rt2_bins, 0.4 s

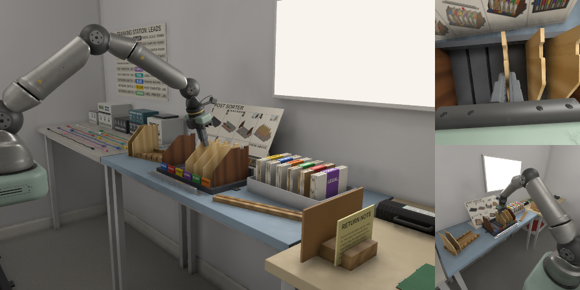R 701 -149 940, 29 0 -96, 3 -100 1, 5. Base. Camera -130 -1314 1238, 60 78 -21, 79 -61 0

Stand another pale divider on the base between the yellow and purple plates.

0 128 128 128 128 128 128 209 128 128 128
